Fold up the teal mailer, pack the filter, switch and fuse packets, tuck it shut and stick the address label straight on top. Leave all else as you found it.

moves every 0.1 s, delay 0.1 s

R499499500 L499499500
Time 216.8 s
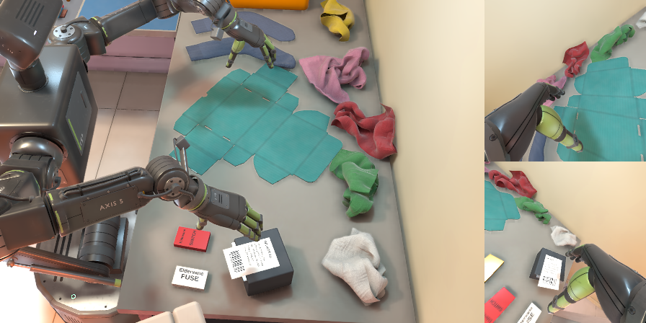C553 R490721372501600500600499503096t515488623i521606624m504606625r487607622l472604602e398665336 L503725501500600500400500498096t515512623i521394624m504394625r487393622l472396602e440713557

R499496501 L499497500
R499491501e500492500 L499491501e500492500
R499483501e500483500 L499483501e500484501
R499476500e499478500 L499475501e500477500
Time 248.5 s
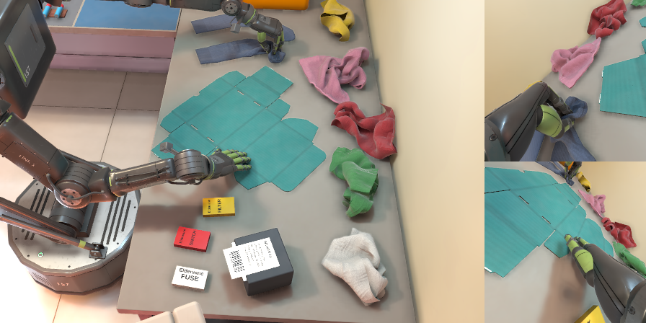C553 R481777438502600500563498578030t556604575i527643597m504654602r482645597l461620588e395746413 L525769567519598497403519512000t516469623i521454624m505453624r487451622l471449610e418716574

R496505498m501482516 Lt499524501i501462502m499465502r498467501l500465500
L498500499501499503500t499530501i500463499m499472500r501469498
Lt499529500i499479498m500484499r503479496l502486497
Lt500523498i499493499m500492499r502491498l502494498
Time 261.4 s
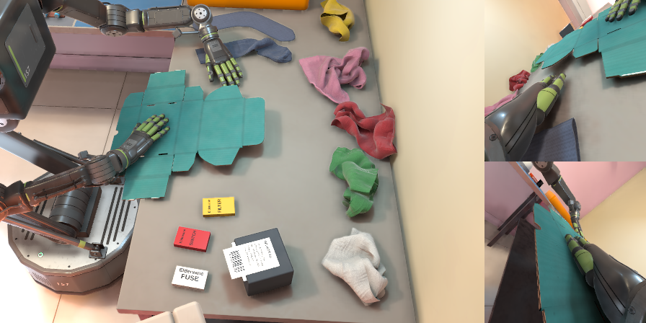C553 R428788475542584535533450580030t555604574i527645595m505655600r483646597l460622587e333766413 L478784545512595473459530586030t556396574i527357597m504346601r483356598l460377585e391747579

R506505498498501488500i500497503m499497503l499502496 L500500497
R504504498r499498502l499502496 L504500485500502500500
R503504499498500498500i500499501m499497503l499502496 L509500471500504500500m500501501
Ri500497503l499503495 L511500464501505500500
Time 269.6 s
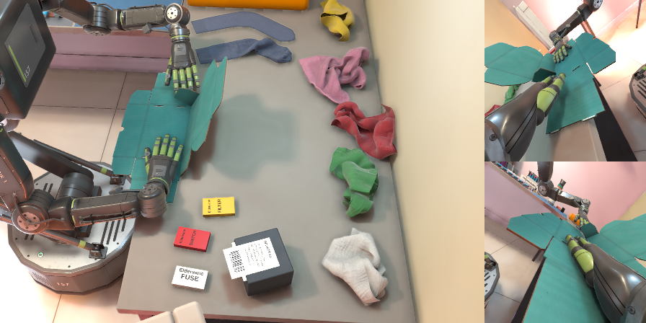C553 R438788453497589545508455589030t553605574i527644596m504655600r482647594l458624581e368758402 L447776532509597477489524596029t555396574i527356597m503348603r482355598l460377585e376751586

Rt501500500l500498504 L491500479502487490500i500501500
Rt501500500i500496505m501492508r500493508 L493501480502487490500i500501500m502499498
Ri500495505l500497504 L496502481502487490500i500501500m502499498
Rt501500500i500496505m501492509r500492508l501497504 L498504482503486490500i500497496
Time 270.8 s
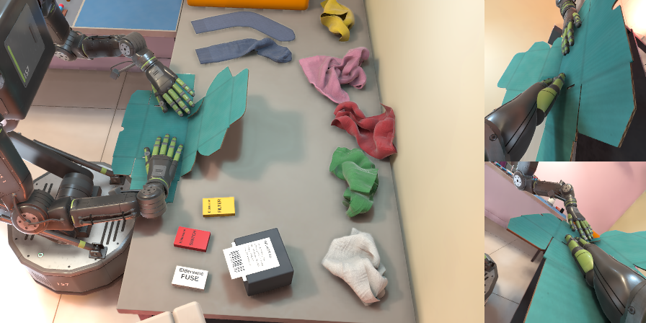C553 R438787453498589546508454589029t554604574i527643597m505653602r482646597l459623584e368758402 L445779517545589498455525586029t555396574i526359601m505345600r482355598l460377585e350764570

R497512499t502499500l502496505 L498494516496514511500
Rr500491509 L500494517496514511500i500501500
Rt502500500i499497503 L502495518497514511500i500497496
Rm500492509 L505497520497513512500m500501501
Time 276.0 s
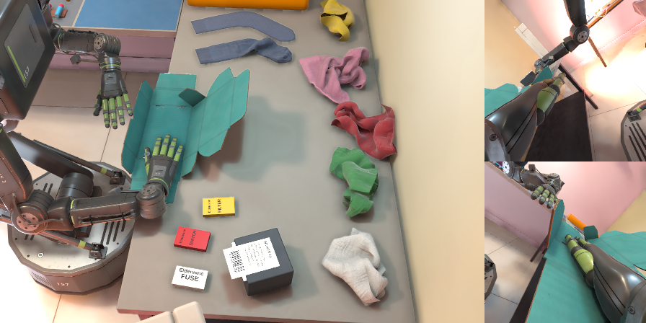C553 R438787453499589546509454588029t554604574i527643597m504653602r482645597l460623585e368758402 L397777505507593464482536591028t555396574i526359601m504347602r482355598l458376583e328756579

L495493553503500501500e485472534
Rt501500500l502496504 L497495552504499501500i500501500e484473528
Ri500500499m502494506 L500498551504496502500i500497496e484475520
Rt502499500 L503501551504494502500e484479514
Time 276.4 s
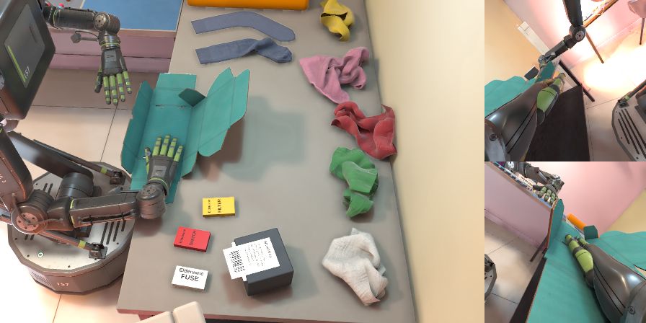C553 R438787453499589546509454588029t555604574i526644597m504653602r482645597l460623585e367758402 L395775528507595469479532592027t555396574i526361603m504347602r482355598l460377585e321745591

Rt502499500i500499500l501496505 L505502551504493501500e486483510
Ri500500501 L507503548504493501500e491487508
Rt500500501m502493507r502488512l501495505 L517504537505494502500e507494509
Rt499500500l501496504 L526505524506495502500
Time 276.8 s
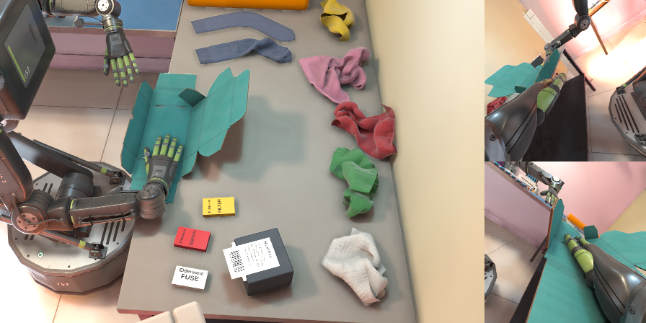C553 R438787453499589546509454588030t557603574i527644596m504653602r482645597l460623585e367759402 L397776546508596474470528591028t555396574i526359601m504347602r482355598l460377585e317739594

Rl501496504 L521504512504497502500i500501500
Rt497501500l501496505 Li501497496
Rt494502500i500499501r502488511
Rt497501500i500500499
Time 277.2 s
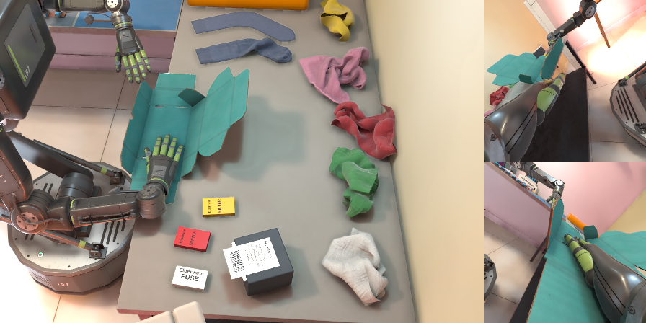C553 R438787453499589546509454588030t555604574i527644597m505653602r483645597l460623585e367758402 L404777551507597478467523591028t555396574i526360602m504347602r482355598l460377585e323740597

Rt502499500i500501499l501496504
Rt502499500i500500499m502494506 Li500497496
Rt501500500i500499501 L502500499i500501500
Rl501495505 Li500497496
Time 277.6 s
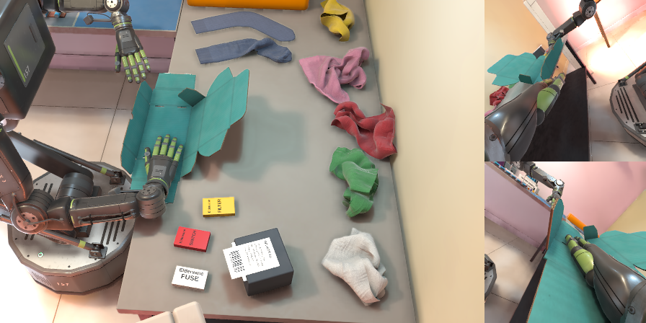C553 R438787453499589546509454588029t554604574i527644596m505653602r483645597l460623585e367758402 L404777551507597478467523591028t555396574i526360601m504347602r482355598l460377585e323740597

Rt501500500
Rt502499500m501494507
hold
Rt502500500 Li500501500
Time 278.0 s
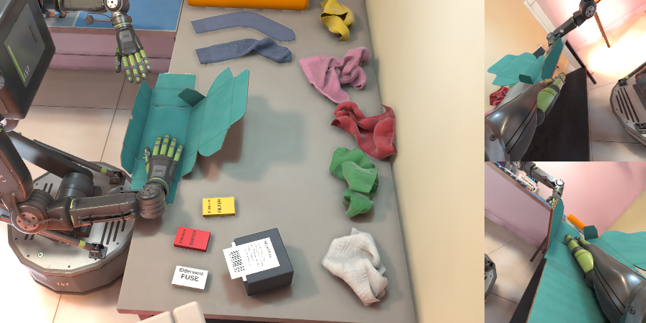C553 R438787453499589546509454588030t555604574i527644597m505653602r483645597l460623585e367758402 L404777551507597478467523591028t555396574i526359600m504347602r482355598l460377585e323740597

L502501488500499500500i500497496
L503504468500497500500
Rt501500500 L512506464
Rt500500499 L525507479499499499500
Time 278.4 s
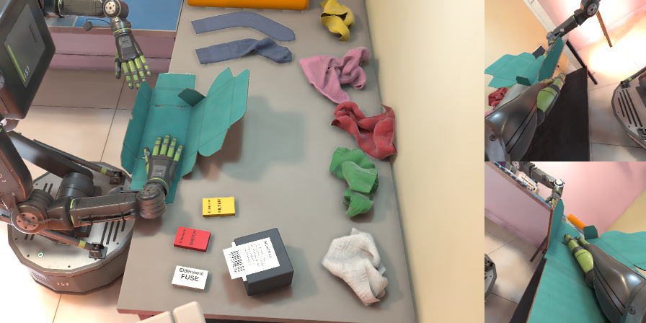C553 R438787453499589546509454588030t557603574i527644597m504653602r482645597l460623585e367758402 L406779541508597478464523591028t555396574i526359600m504347602r482355598l460377585e326743595

Rm502494506 L536504492499504499500i500501500
Rt497501500 L541495494499509500500i501498497
Rt494502501 L539489492499513501500i501497496r499499499
Rt496501501 L532490490499516502500
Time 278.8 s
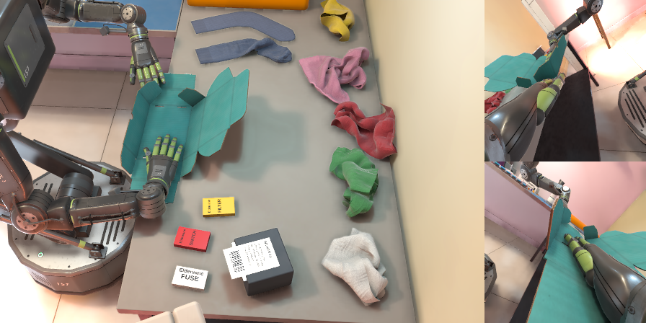C553 R438787453499589546509454588030t556604574i527644597m504653602r482645597l460623585e367758402 L419779538506597477473524593027t555396574i526361602m505347603r483356598l460377585e340747596

Rt501500500 L525492490500517504500
Rt503499500 L521494490500517505500m499498498
L519496489499517505500m499498497
Rt501499500m501495506l501495506 L516497488499517506500i500497496m499497497
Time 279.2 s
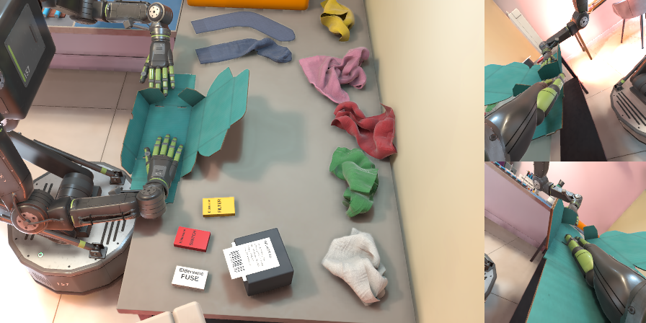C553 R438787453499589546509454588030t556604574i527644597m505653602r483645597l460623585e367758402 L429776534494597476496524597027t555396574i527360601m505348604r482355597l460377585e364747595

L513498487501517508500
L511499486501517509500m499498497
Rm501494505l500495505 L509499486501516509500m499497497
Rt503499500m501494506l500496505 L507500485502516509500m499498497e536493479
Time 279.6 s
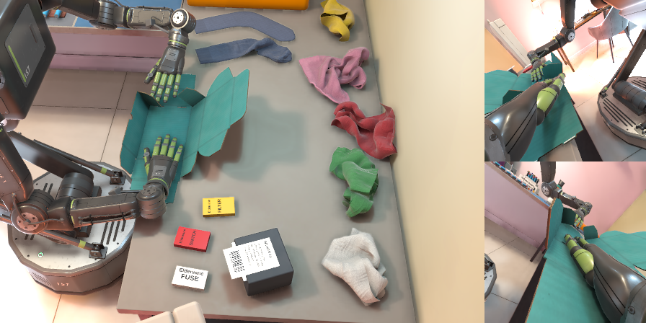C553 R438787453499589546509454588030t556603574i527644597m505653602r483645597l460623585e367758402 L434775529477595480519525595028t555396574i526360601m504346601r482355597l460377585e382747587

Rm501495505r501489511 L504502485503516510500m500499499e536487483
Rl500496504 L502503486504516510500m500501501e534483485
Rt499500500r501489512l500495505 L501503488504515509500e530485481
L500504488504515509500m501501502e526490475
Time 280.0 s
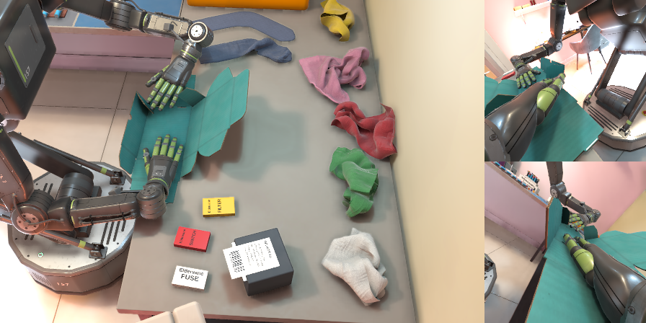C553 R438787453499589546508454588031t559602574i527644597m505653602r483645597l460623585e367759402 L435776523460591491537525589029t555396574i526360601m503345600r482355597l460377585e398742579

Rt496502500r501489511l500496504 L499503490503512507500i501497495m501501502
Rt494503500m500495505 L499501495502506503500i501496495
Rt496502500r501490510 L499499502500498498500i501496494
Rt499500500l500497503 L500497508498490494500i501497494m500503503
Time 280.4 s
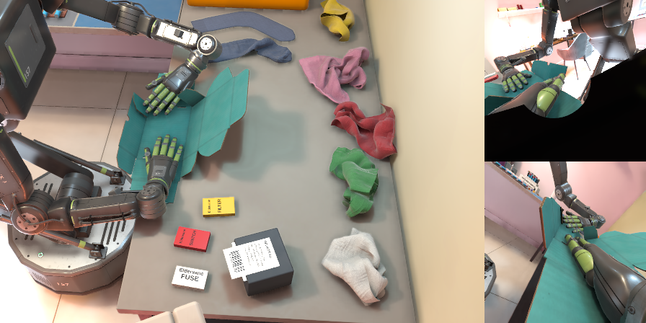C553 R438787453499589547508454588029t554605574i527643597m505653602r483645598l460622586e367758402 L434777520452588500547525585029t555396574i526358600m504346602r482355597l460377585e406739571

L501496512497486491500i500500498
Rt502499500 L501496513496485490500i500501500m500502502
Rr501490510l500497502 L499496513496485489500m500499498
Rt501500500l500497501 L497497514497485490500i500497496
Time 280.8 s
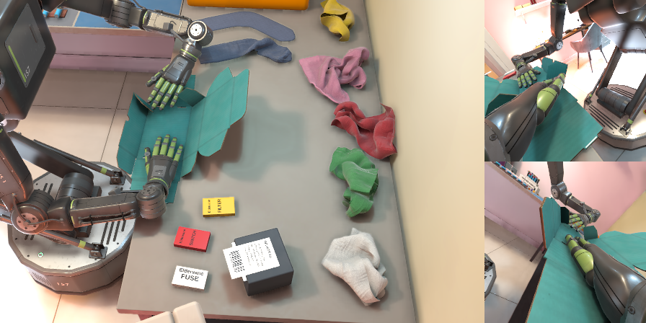C553 R438787453499589546508454588029t555604574i527643597m504653602r483645598l460622586e367758402 L435776525465593487532525591027t555396574i526361602m504348604r482355597l460377585e398740581

Rm500496505l499498500 L495498515498485490500m500498497
Rt501500500r501490510l499499500 L493500515498484490500m500499499
Rr501490510l500499500 L491500514498484490500
Rt501499501r501490509l500500499 L488501514499484491500
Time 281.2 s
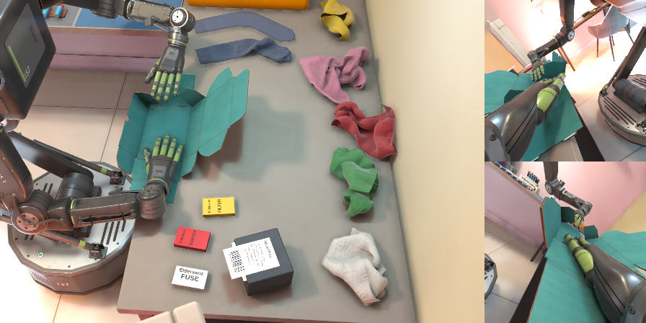C553 R438788453498589546508454588030t557604574i526644596m504654601r482646597l459624583e367758402 L433776531484596478514524596028t555396574i526360601m504346601r482355597l460377585e383740594

Rt502499501m501495505r501490510l500499500 L486502515499484492500
Rt501499501r501488511 L484503517498484493500
Rt499500500m501494506r502487512l500497504 L482504521497484495500
Rt497501500i501499502m501494507l501497505 L479505525495484497500
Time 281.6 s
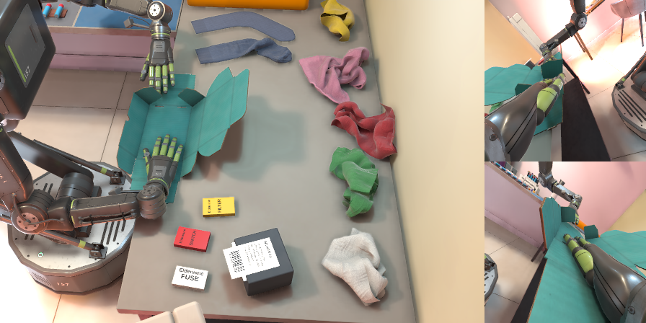C553 R438788453498589546509454589031t558603575i526644596m504654601r482646596l460624582e367758402 L428777538501597474493526596028t555396574i526360601m504346601r482355597l460377585e365736605

Rt499500500 L474505521494484497500
Rt499500500m501494507r502487512l500497504 L469506511495485496500e442491503
Rr501487513l500498503 L464506502496485496500e435503488
Rt499501500r501487513 L461506498496484496500
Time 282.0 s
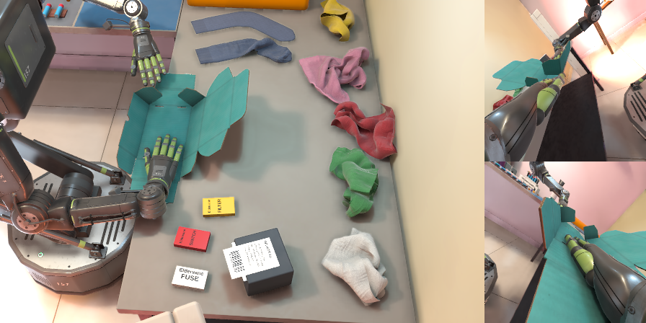C553 R438788453498589546509454588030t555604575i527644597m504654602r482645597l460623584e368758402 L417779545513594468472535590028t555396574i526360601m504346601r482355597l460377585e342729610

Rr502486513l500496504 L464505498497485496500
Rr502487512 L479503499
Rt501500500i500499500l501496504 L494502499500498499500
Ri500499500m502494506r502487512l501497504 L501501499
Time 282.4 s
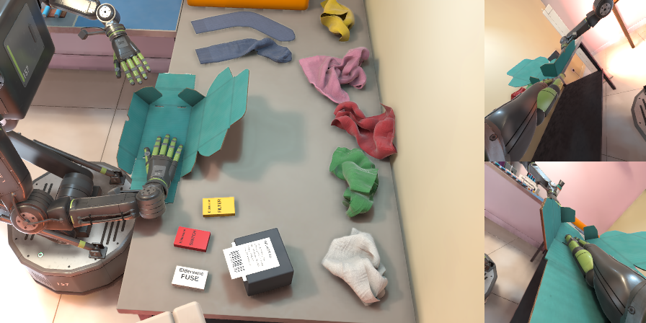C553 R438787453498589546509454588029t555604575i527643597m504653602r482645597l459623584e368758402 L405780545524592468460539583028t555396574i526360601m504346601r482355597l460377585e317730602

Rt499500500i500499500 L501501499500500501500
Ri500500499
Rt501500500i500500498r502487513
Ri499500498 L501504499500499499500
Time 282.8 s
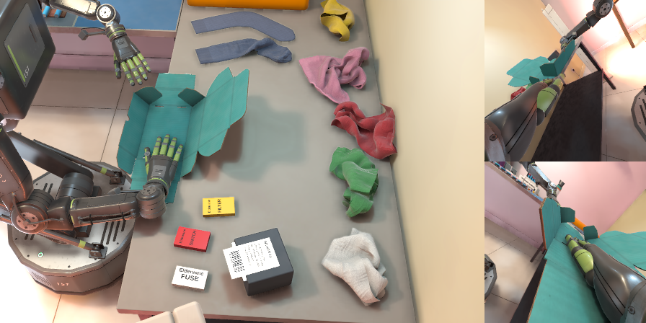C553 R438787453499588547509454588029t554604574i527643598m504653602r482644598l460623585e367758402 L405780545523592468459539583028t555396574i526360601m504346601r482355597l460377585e317730602

Ri499501497r502488512 L499516498502495497500
Ri499502496 L498528497503492494500
Rt499500500i500503495m502495505l501497504 L499532496504491493500
Ri500503494 L504529496504491494500
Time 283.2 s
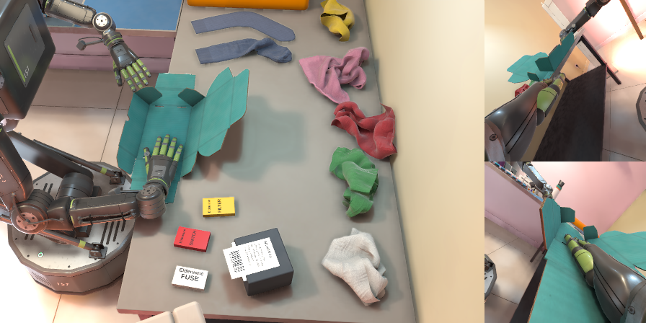C553 R438787453499588547509454588029t556604574i527643597m504653602r482645598l460623585e367758402 L404789544531591472455540580028t555396574i526360601m504346601r482355597l460377585e313733597

Ri500504493 L515517497503494496500
Ri500504494r503488512l501496504 L525507497501497498500
Rt499501500i500502497l501495505 L530501497500498500500
Ri500501499r502488511l501496504 L526499498
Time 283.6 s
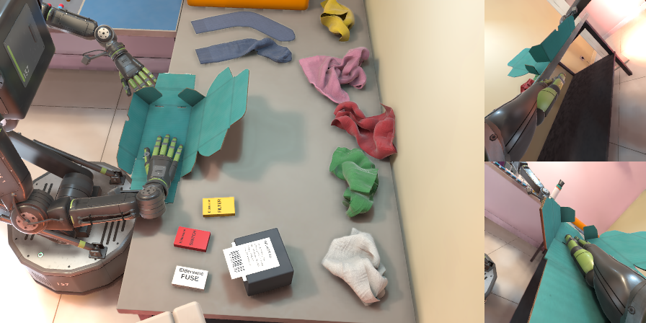C553 R438787453499589546509454588030t555604574i527645595m505653602r483645597l460623585e367758402 L413795543538590478451539577028t555396574i526360601m504346601r482355597l460377585e316742592

Rt500501500 L515498499
L505496499
Rt501500500m501495506 L502487499
Rt499500500r502488512 L504478501500501500500
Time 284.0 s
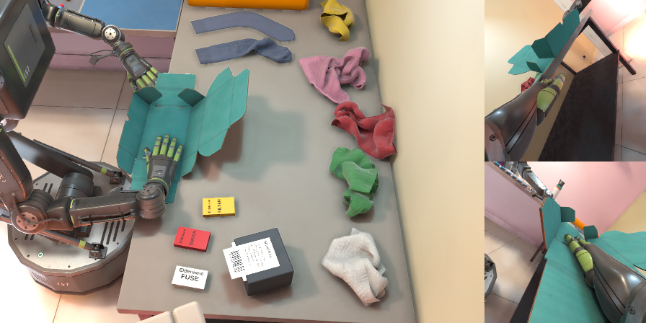C553 R438787453499589546509454588031t556604574i527646594m505653602r482645597l460623585e367758402 L417794543537590478450539577028t555396574i526359601m504346601r483355598l460378585e319743592

Rt500500501 L512474504499504502500
L518472507498507505500
Rr502487512 L518471507497510508500
L515469504496512510500
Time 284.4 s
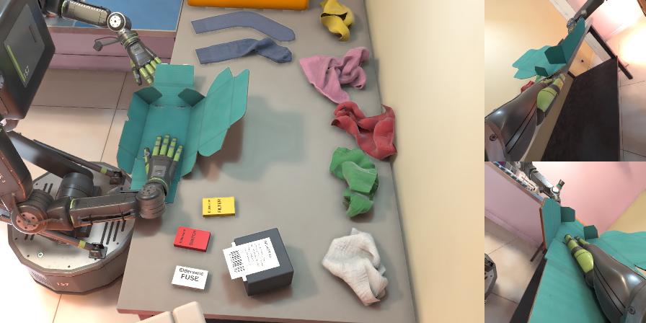C553 R438787453499589546509454588031t556603575i527646594m505654602r482645597l460623585e367758402 L422782545529592473456538581028t555396574i526359601m505348603r482355597l460378585e330738601

Rt499501499 L513465500497512510500i500501500
Rm501495505 L510463494499511509500i500497496
Rl500496505 L507466487501508506500m500497497
Rt499500500 L506470481502506503500i501495494
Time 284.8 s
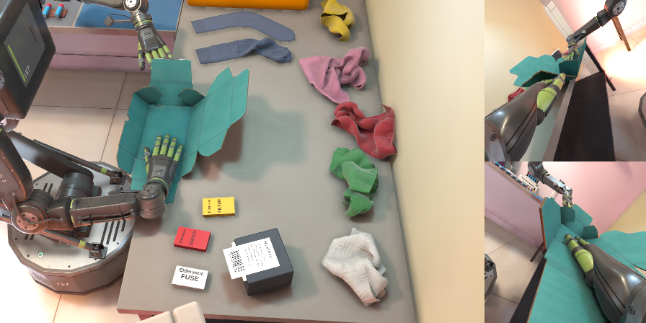C553 R438787453499589546509454588031t556604574i527646594m505653602r483645597l460623585e367758402 L425769544514594468464535586027t555396574i526361602m504349604r482355597l460378585e342733608

L506476475502504501500m500497497
Rl500497504 L506481471502502501500i500501500m501498497
Rl500496504 L506487468i500501500m501497496
Rt499500500 L504491467502500500500i500497496
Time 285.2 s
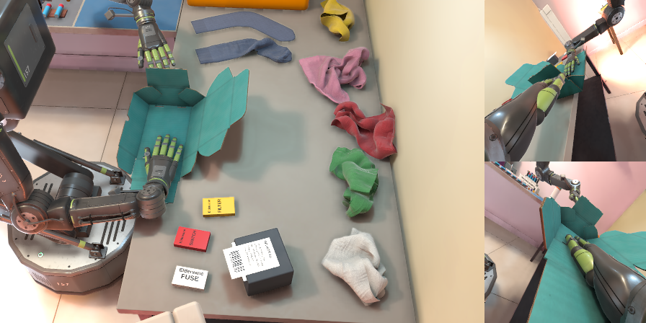C553 R438787453499589546509454588031t554604574i527646594m505653602r483645597l460623585e367758402 L427759533510595470467531589028t555396574i526361602m504347602r482355597l460378585e354731610

Rt499500501 L501497466504500501500m500499498
L500501471504500501500
Rl500495504 L500501483502500501500m500500501
Rt501500500
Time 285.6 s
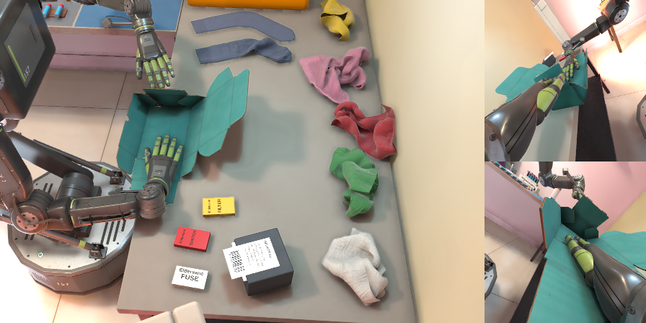C553 R438787453499589546508454588031t554604575i527646594m505653602r482645597l460623585e367758402 L428758521509596475467527591029t555396574i526360601m504345600r482355597l460378585e364735606

Rm500495506 L500500499500500500500m501501501
Rt502500500l500497504 Li501497495m501500499
Rl500497503 Lm501500500
Rt501500500l501497504 L500499505501500500500
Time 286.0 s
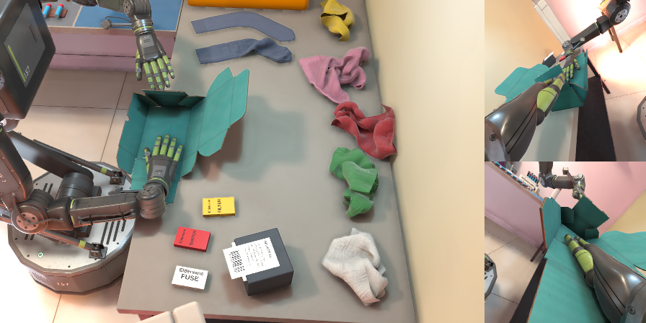C553 R438788453499589546508454588031t556604575i527646594m504654602r482645597l460623584e367758402 L428758520509596475467527590029t555396574i526359600m504346602r482355597l460378585e365736605

Rm501495505l501495506 L501492521502498501500i500501500m501500500
Rt501500500 L502485537503496502500m501500499
Rt501500500 L502484545504495502500i500497496m501500499
Rm501495505 L503483539505497502500m501500498
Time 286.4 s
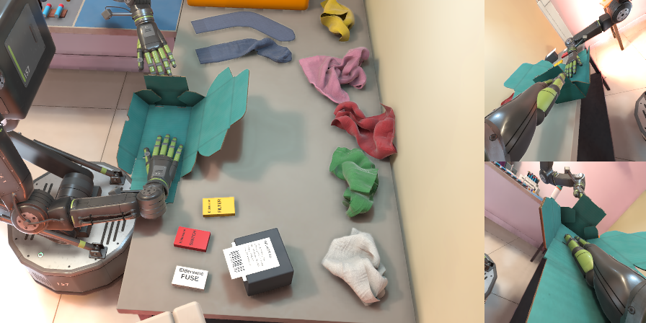C553 R438787453499589546508454588031t557603574i527646594m504653602r482645597l460623585e367758402 L428754532509597477463524590026t555396574i526362604m505348604r482355597l460378585e362729610

Rt498501500 L504477518506500504500m500497496
Rt500500499r502487512 L507476499506504506500m499497496
Rt499500500 L511488487505510507500m499498497
L514501481503514507500m500497496
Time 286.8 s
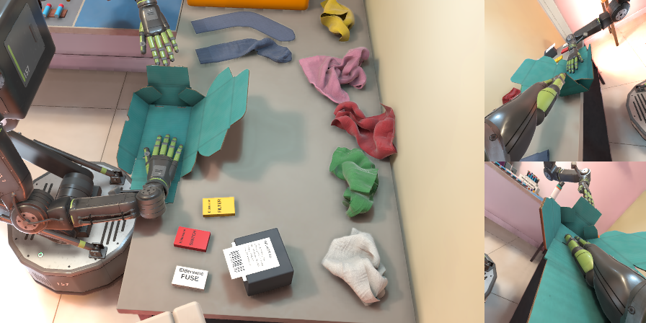C553 R438787453499589546508454588031t556604574i527646594m504653602r482645597l460623585e367758402 L430746538502599485464515592027t555396574i526360601m504349605r482355597l460378585e364720614

Rt499500500 L515507478502516507500
Rr502488512 L515509476503516507500m500496494
Rt501500500m501495506 L512513473505515506500m500496494
L509518471508513506500m500496494
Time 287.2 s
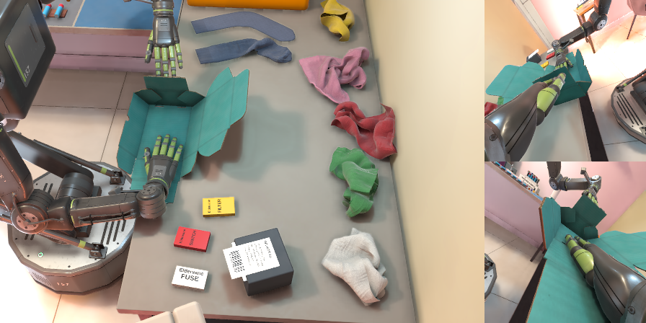C553 R438787453499589546508454588031t555604574i527646594m505653602r483645597l460623585e367758402 L435749529489599490485508599027t555396574i526360601m504349605r482355597l460378585e383728603

Rl500495505 L506522470512510505500m500497494
Rt499500500 L504524469514508504500m500498494
Rm500495505 L503526469515508503500
Rr501487512 L502526471515507503500m500500497
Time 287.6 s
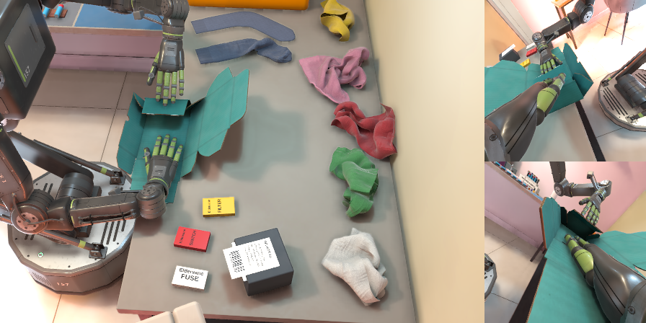C553 R438787453499589546508454588031t555604574i527646594m505654602r483645597l460623585e367758402 L437758517481598509500491600029t555396574i526360601m504345599r482354596l460378585e398732589

Rt499501500 L501524479513505503500m500501501
Rt501500500 L501522489510502502500m500502504
Rt499500500 L500519498508500502500m500503505r500501501
Rt499500500 L499517503506500502500m500502504
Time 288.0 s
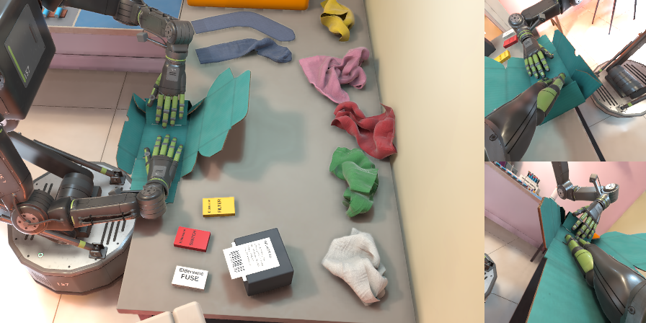C553 R438787453499589546508454588031t555604574i527646594m504653602r482645597l460623585e367758402 L438768509480594526508475597028t555396574i526359601m504346600r482355597l460375582e406734577

L499517505506499502500
R497506499t501500500 L498520505508499503500
R497489497 L498520505i500497496m498502503r499502502l498504505
R497475489493500503500m502496505r503488511 Lt501500500i500497496m497502503
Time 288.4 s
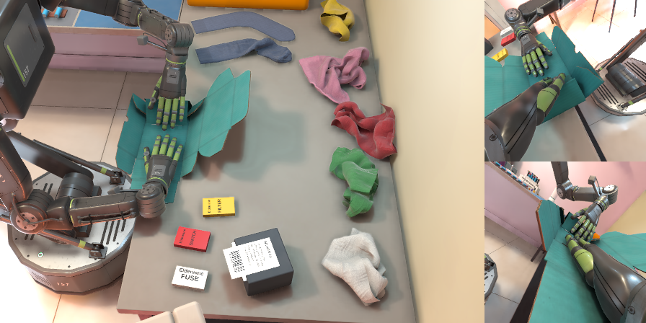C553 R438786453498589545509455589030t555604574i527646594m504652604r481643599l459621587e367758402 L438769510481595526508476597030t555396574i527359600m507344599r484354596l462373580e406734576

R498476472494503500500m501500500r503491508l501500500 Li500497495m496503504r498503503l497506507
R499483459495505498500m500503496r501503498l500504496 Lt499500501m496505506
R498489453495505497500m499504495r499508493 L497517505511498505500i501497495m495505507r497503503l497507508
R499491452495505497500r498509492l500503497 Li500500499m495506507r497503504l497507508
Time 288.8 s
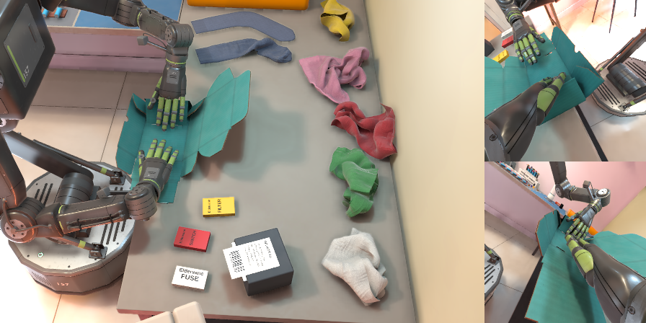C553 R436778439501592539512461591029t555604574i527646594m505651604r484635607l460621587e365755394 L438769509482595524508477597030t556396574i526358599m507344598r484354596l461374581e406735576

R503492453496507498500r498508492 Li500501500m494506507l497508509
R507493455496508499500e495491485 Lm494507508r497503504l498508509
R511494458497508500500 Li500497497l498509510
R519496463498508501500 Lm494507508l498510510
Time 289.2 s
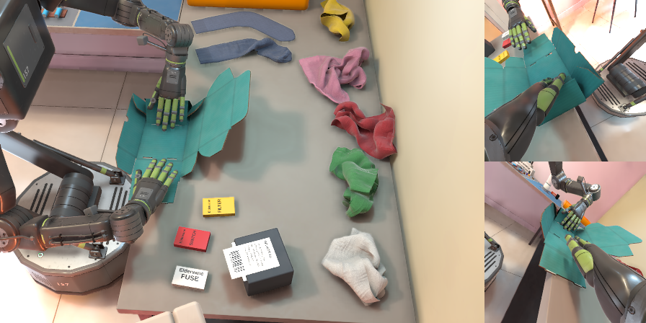C553 R438774419508594533521466592030t555604574i527646594m504653602r482645598l460623585e361751386 L438769509482595524508477597029t555396575i526360602m506344599r483355597l460375582e405735576

R532501474 Li501496495l498510511
R543507487501500500500 Li501497496m494508508l498511511
R550510498503497499500 Lm494508508
R546510504502497499500 Li500497496l499509510
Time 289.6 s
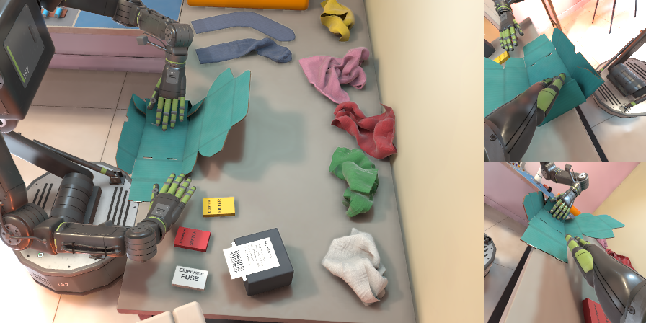C553 R451775409509594533525465591030t555604574i527646594m504653602r482645598l460623585e371746385 L438769509482596523508478597030t555396575i527358599m505345600r483356598l460376584e405735577

R527506504501498499500 Li500498497m493508508l499510510
Ll498509509
Lm493508508r497501501l499510510
Li500497496m493508509l499509508
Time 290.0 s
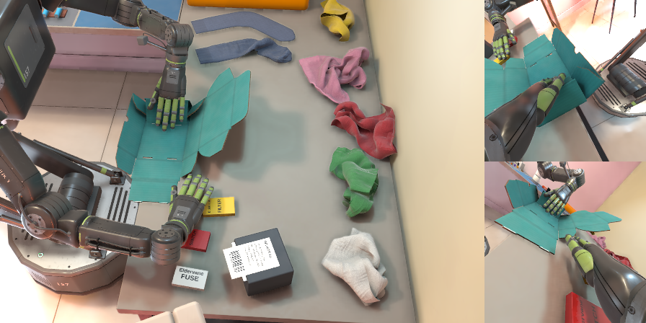C553 R461777411509593536522463590030t555604574i527646594m504653602r482645598l460623585e385741390 L438769509483596523509478597029t555396575i527358599m505346601r483356598l459377585e405735576

hold
Lr497501501l499509509
R503501501 Li500498498m493509510l499510509
R503501502 Lt500500499i501497496
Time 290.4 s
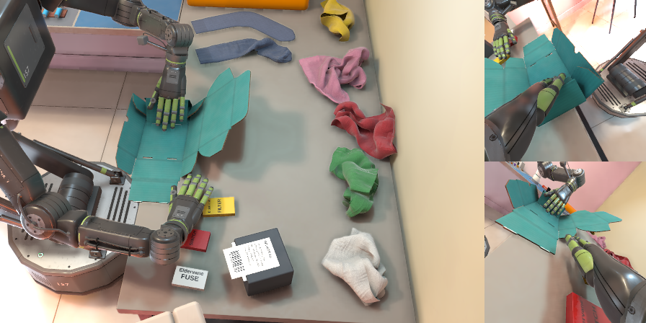C553 R461778411509593535522464591030t555604574i527646594m504653602r482645598l460623585e384742390 L438769509482596523509478597030t555396575i526357598m505345600r482355598l459377585e405735577

R503501502 Li500498497m492509509r497501501
Lt501500500i500498497m492508508l500510509
Li500498497l500510510
Li500498498m492510510
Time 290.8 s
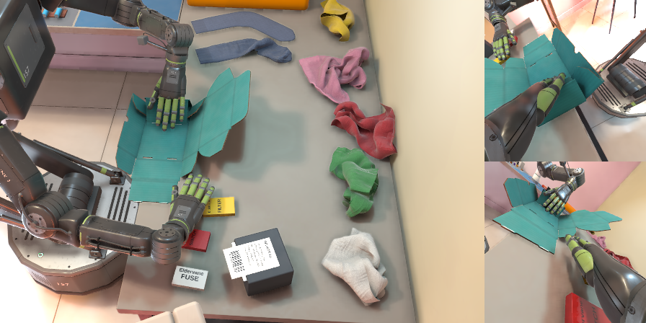C553 R461778411509593535522464591030t555604574i527646594m504653602r482645598l460623585e385741390 L438769509482596523509478597030t556396574i526358598m505345600r482355598l459378585e405735577

R502501505
R507503521 Li501498497m492511510l500510509
R506504532 Li501498497m492511511
R491503529500499501500 Li500500499m492511511
